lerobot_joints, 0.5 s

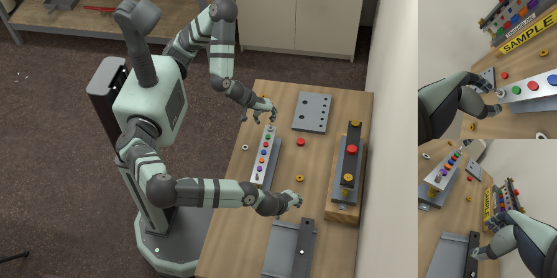R joints 126 46 41 87 28 -35 -94, 558 -245 156, -1 0 -100, 50 87 0, 58, tips 13 4 105, 17 74 105, 3 75 106, -10 75 102. L joints 141 3 53 131 66 0 55, 419 102 154, 0 -2 -100, -87 -50 0, 36, tips 12 -15 104, 20 -64 105, 6 -63 105, -8 -34 55. Torso joints 748. Base. Camera 685 -955 1461, -27 56 -78, 95 28 -13
{"right_j1.pos": 125.8, "right_j2.pos": 46.2, "right_j3.pos": 41.1, "right_j4.pos": 86.7, "right_j5.pos": 28.5, "right_j6.pos": -35.1, "right_j7.pos": -93.9, "right_grip.pos": 72, "right_thumb_x.pos": 12.7, "right_thumb_y.pos": 3.7, "right_thumb_z.pos": 104.6, "right_index_x.pos": 17.2, "right_index_y.pos": 74.4, "right_index_z.pos": 105.4, "right_middle_x.pos": 3.0, "right_middle_y.pos": 74.9, "right_middle_z.pos": 105.7, "right_ring_x.pos": -10.4, "right_ring_y.pos": 75.0, "right_ring_z.pos": 102.3, "left_j1.pos": 140.8, "left_j2.pos": 2.9, "left_j3.pos": 53.4, "left_j4.pos": 130.6, "left_j5.pos": 66.0, "left_j6.pos": -0.3, "left_j7.pos": 55.1, "left_grip.pos": 45, "left_thumb_x.pos": 12.4, "left_thumb_y.pos": -14.8, "left_thumb_z.pos": 104.2, "left_index_x.pos": 19.9, "left_index_y.pos": -63.9, "left_index_z.pos": 105.2, "left_middle_x.pos": 5.5, "left_middle_y.pos": -63.5, "left_middle_z.pos": 105.4, "left_ring_x.pos": -8.2, "left_ring_y.pos": -34.0, "left_ring_z.pos": 55.4, "t1.pos": 747.6, "forward.pos": 0.0, "left.pos": 0.0, "turn_left.pos": 0.0}

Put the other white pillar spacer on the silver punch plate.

{"right_j1.pos": 125.6, "right_j2.pos": 46.0, "right_j3.pos": 41.1, "right_j4.pos": 86.5, "right_j5.pos": 28.4, "right_j6.pos": -35.1, "right_j7.pos": -93.9, "right_grip.pos": 73, "right_thumb_x.pos": 12.8, "right_thumb_y.pos": 3.8, "right_thumb_z.pos": 104.6, "right_index_x.pos": 17.1, "right_index_y.pos": 74.6, "right_index_z.pos": 105.4, "right_middle_x.pos": 3.0, "right_middle_y.pos": 75.1, "right_middle_z.pos": 105.7, "right_ring_x.pos": -10.3, "right_ring_y.pos": 75.2, "right_ring_z.pos": 102.3, "left_j1.pos": 135.6, "left_j2.pos": -12.6, "left_j3.pos": 59.3, "left_j4.pos": 139.2, "left_j5.pos": 67.8, "left_j6.pos": 1.6, "left_j7.pos": 80.6, "left_grip.pos": 46, "left_thumb_x.pos": 12.4, "left_thumb_y.pos": -14.6, "left_thumb_z.pos": 104.2, "left_index_x.pos": 19.9, "left_index_y.pos": -64.0, "left_index_z.pos": 105.0, "left_middle_x.pos": 5.5, "left_middle_y.pos": -63.4, "left_middle_z.pos": 105.3, "left_ring_x.pos": -8.2, "left_ring_y.pos": -34.0, "left_ring_z.pos": 55.0, "t1.pos": 748.1, "forward.pos": 0.0, "left.pos": 0.0, "turn_left.pos": 0.0}
